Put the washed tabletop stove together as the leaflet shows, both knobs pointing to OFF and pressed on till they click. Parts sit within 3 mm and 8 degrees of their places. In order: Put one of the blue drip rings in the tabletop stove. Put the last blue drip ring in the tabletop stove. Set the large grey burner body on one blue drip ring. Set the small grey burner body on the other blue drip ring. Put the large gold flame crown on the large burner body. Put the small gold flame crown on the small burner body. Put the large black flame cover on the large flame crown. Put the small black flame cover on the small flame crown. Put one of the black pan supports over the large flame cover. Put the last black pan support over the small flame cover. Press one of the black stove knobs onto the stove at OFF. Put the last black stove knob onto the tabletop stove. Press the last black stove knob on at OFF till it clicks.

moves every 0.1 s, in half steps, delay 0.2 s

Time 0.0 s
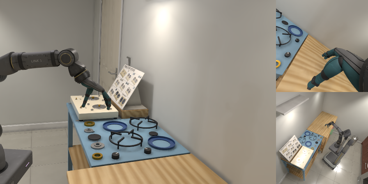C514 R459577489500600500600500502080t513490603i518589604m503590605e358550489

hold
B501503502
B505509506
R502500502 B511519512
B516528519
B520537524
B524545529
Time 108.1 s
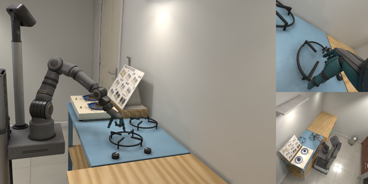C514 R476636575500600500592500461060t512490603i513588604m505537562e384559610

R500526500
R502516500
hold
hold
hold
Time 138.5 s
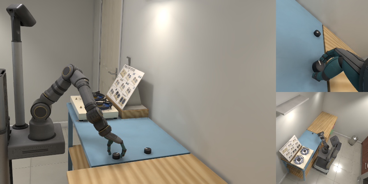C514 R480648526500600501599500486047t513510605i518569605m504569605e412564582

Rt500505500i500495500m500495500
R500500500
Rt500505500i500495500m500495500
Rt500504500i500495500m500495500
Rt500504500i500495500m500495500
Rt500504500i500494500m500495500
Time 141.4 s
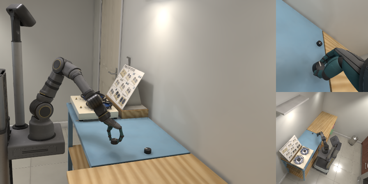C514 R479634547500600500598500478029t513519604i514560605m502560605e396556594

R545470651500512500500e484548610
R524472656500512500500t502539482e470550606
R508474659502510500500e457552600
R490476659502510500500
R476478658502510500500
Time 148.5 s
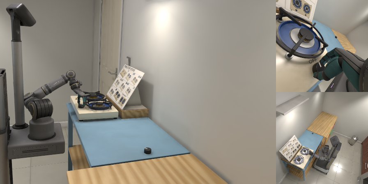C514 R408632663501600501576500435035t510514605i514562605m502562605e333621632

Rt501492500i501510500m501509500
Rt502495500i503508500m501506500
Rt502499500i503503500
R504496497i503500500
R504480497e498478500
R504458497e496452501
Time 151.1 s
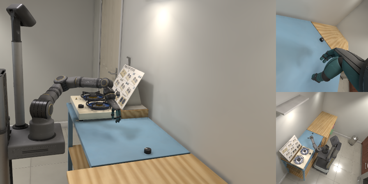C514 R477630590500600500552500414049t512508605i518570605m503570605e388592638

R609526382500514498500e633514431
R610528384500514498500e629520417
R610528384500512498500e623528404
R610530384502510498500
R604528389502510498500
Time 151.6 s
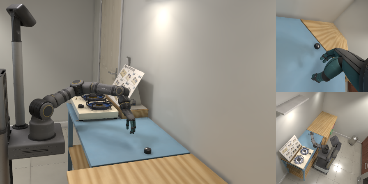C514 R499635566499600499542500409050t512508605i518571605m503570605e416595622

R597528396502508498500
R578522415500506498500
R557518439
R533512465
hold
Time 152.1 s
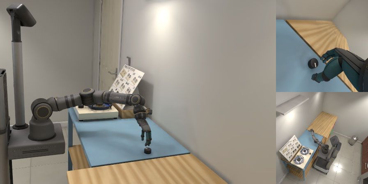C514 R518639545500600499537500407050t512508605i518571605m503570605e433601597

hold
hold
hold
R500500500500502500500
hold
R500508500
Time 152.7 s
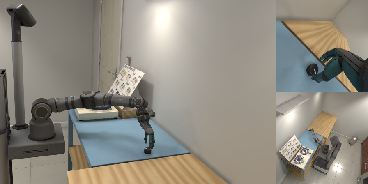C514 R520640543500600500537500407050t512508605i518571605m503570605e434602593

R501524504502500500500
R501536504
R501540504
R500534502t500503500i500498500m501499500
Rt501509500i500494500m501497500
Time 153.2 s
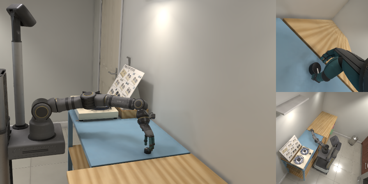C514 R520645544500600500537500407050t512508605i518571605m503570605e434603594

R500510500t501503500i500498500m500499500
Rt500498500
Ri500502500
hold
Rt500505500i500495500m500495500
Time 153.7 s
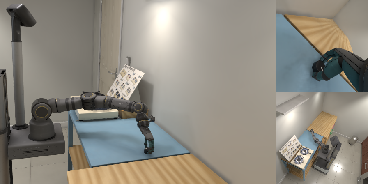C514 R520648544500600500537500407046t513510605i518568605m503569605e434605595

Rt500505500i500495500
Rt500505500i500495500m500495500
Rt500504500i500495500m500495500
Rt500504500i500495500m500495500
Rt500501500i500495500m500495500
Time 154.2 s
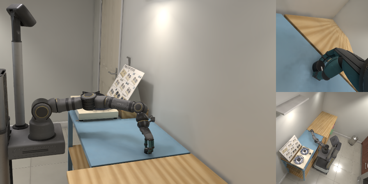C514 R520648544500600500537500407035t513515605i518563605m503563605e434605595

Rt500507499i500496499m500498499
Rt502524493i499486496m500493497
Rt504538485i499478492m501489496
Rt505541481i499475490m501487495
Rt504540482i499473490m501485495
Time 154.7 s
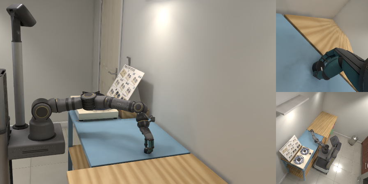C514 R520648544500600500537500407029t513518604i517560605m503560605e434605595

hold
hold
Rt504540481i503473490
hold
hold
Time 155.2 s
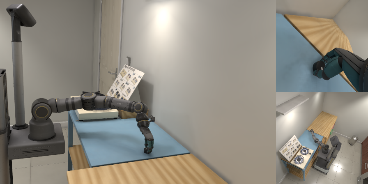C514 R520648544500600500537500407029t513518604i514560605m502559605e434605595

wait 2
R498500498
Rt502540481
hold
R500498500
hold
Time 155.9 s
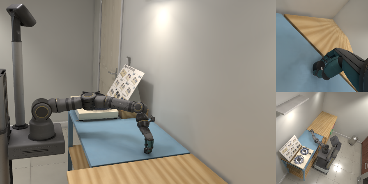C514 R520648544500600500537500407029t514518604i514560605m502560605e434604595

hold
R498482502
R493464509
R475448532500494500500e479474548
R453442560500488502500
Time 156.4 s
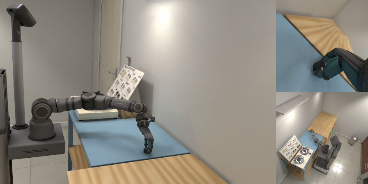C514 R520647544500600500537500407029t513518604i514560605m502560605e434603595

R431448590500470500500t502540481
R413458606500452500500
R404470616500436500500e378420618
R401476618498426502500e366412589
R399478621498424502500e359408560
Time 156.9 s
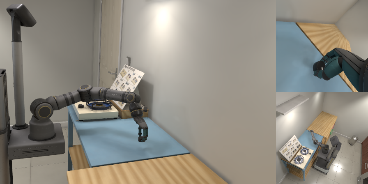C514 R508636560501600501554500416029t511518604i514560605m502560605e418591618

R399478623498424502500e355406532
R404476624500422502500e359410507
R412476627500420502500
R431476630500418502500
R450478633500418502500
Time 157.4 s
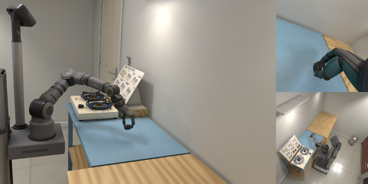C514 R488631586501600500590499457029t511518604i514560605m502560605e389572625

R462476637500418502500
R469476640500418502500
R463476641500416502500e476460447
R455474640500416500500
R440474637502416500500
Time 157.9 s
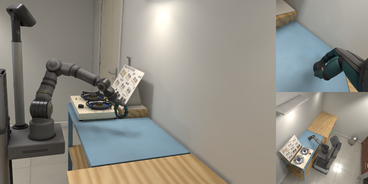C514 R478627614500600500599500514029t510518604i514560605m502560605e376560615

R429474632502416500500
R414474627502416500500e488474447
R403474620502418500500
R390474612502418500500
R378474602500418502500
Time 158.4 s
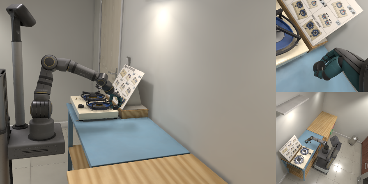C514 R464622642500600500573500568029t510518604i514560605m502560605e373554604

R368474591500418502500
R361474582500418500500e500486449
R358474576502418500500t504540482i503472489m501485495e504490459
R360474574502418502500e500496484
R369472581500418502500e488508528
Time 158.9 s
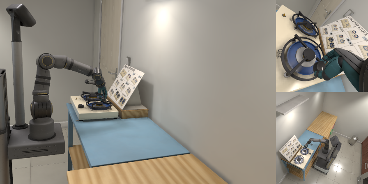C514 R437617663500600500523500597029t510518604i514560605m502560605e372551593

R378472592500418502500i501474490e480520568
R387472606500418500500e479536598
R393474618500418502500e487548613
R398476625502422502500i503473489e500560617
R400480625500426502500e514572617
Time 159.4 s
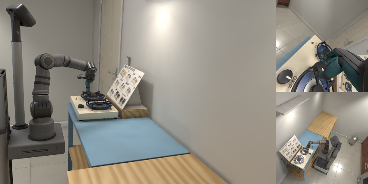C514 R411611682501600500465501594029t508518604i514559605m502560605e368556606

R401494622500430502500e526586613
R408516613500434502500
R432558581503442504500t507540481i501474490
R461594547503450504500
R485598519502462502500
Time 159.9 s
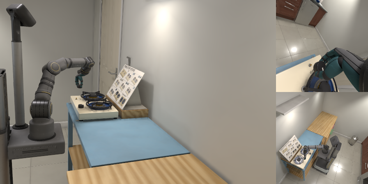C514 R391609708501600499423501564029t508518604i516559605m502560605e374573629

R497580507502474502500
R500548502500486500500t508540481m501485494
R502522500
R502506498500498500500
R502500498
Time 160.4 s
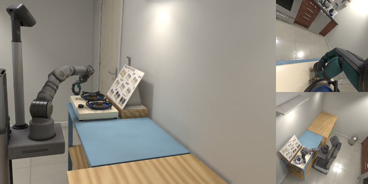C514 R387626712500600500411500545028t509518604i516559605m501560605e376580634

hold
hold
R499508494502498498500
R497516490501494494500
R497520490
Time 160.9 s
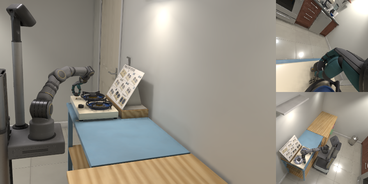C514 R387627712500600500410500544028t509518604i516559605m501560605e376580634

R497518494t508540481m502486495
R500516498
R502516498
R502516498e493506505
R502518498e491508505
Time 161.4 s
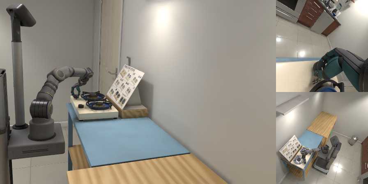C514 R387630711503600501409502542028t512518604i516559605m501560605e374579634

R502518500
Rt503536484i501476491m502488496
Rt502529489i502480494m501490497
Rt501528490i502481494m501491497
Ri501482495m501490497
